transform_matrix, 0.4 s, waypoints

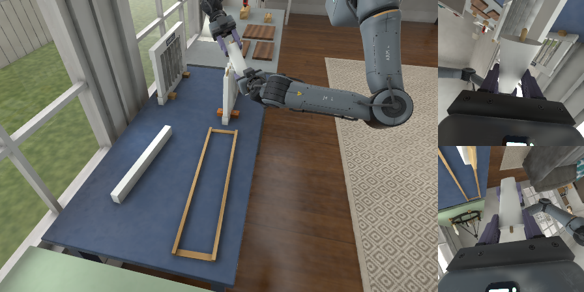R 424 159 371, -53 69 -48, -85 -45 29, 48. L 371 209 292, 40 -89 -21, 85 45 -29, 47. Base. Camera 286 1113 767, 14 -71 -68, -98 -20 0
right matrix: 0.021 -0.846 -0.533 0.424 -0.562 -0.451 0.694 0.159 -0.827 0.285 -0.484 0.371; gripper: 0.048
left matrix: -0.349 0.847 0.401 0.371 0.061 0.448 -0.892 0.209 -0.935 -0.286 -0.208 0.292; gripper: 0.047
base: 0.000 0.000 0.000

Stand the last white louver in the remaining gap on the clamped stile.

right matrix: 0.020 -0.846 -0.532 0.424 -0.562 -0.450 0.694 0.159 -0.827 0.285 -0.485 0.371; gripper: 0.037
left matrix: -0.348 0.847 0.401 0.371 0.061 0.447 -0.892 0.209 -0.935 -0.286 -0.207 0.293; gripper: 0.066
